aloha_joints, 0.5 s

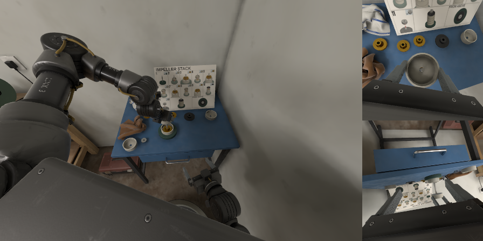R joints -24 -1 -32 130 -5 -49 -13, 346 19 870, 67 57 -47, -65 76 0, 110. L joints 101 37 -120 126 -61 -39 -9, 527 245 945, 54 -2 -84, -4 -100 0, 76. Torso joints 764. Base. Head 18 50. Camera 123 24 1456, 61 20 -77, 31 -95 0
[1.763, 0.646, -2.099, 2.205, -1.063, -0.682, -0.154, 0.69, -0.424, -0.010, -0.559, 2.273, -0.087, -0.857, -0.221, 1.00, 0.764, 0.000, 0.000, 0.000, 0.313, 0.874]

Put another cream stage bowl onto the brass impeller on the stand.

[1.728, 0.647, -2.101, 2.189, -1.042, -0.710, -0.179, 0.64, -0.425, -0.009, -0.559, 2.273, -0.087, -0.857, -0.221, 1.00, 0.764, 0.000, 0.000, 0.000, 0.314, 0.873]
